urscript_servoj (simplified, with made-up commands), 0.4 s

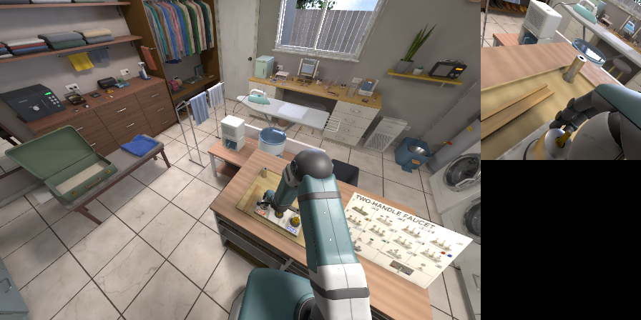R joints -22 56 116 -31 20, 526 216 82, -2 21 -98, 99 11 0, 37, tips 14 18 124, 24 70 126, 6 72 125. Torso joints 847. Base. Camera 17 199 941, 66 22 -71, 32 -95 0
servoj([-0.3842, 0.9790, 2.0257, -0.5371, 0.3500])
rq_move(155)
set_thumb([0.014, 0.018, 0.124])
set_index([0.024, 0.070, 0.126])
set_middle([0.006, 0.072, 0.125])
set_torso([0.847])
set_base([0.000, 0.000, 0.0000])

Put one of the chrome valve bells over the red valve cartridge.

servoj([-0.3824, 0.9891, 2.0176, -0.5383, 0.3487])
rq_move(195)
set_thumb([0.015, 0.032, 0.122])
set_index([0.024, 0.064, 0.125])
set_middle([0.006, 0.066, 0.123])
set_base([0.000, 0.000, 0.0007])
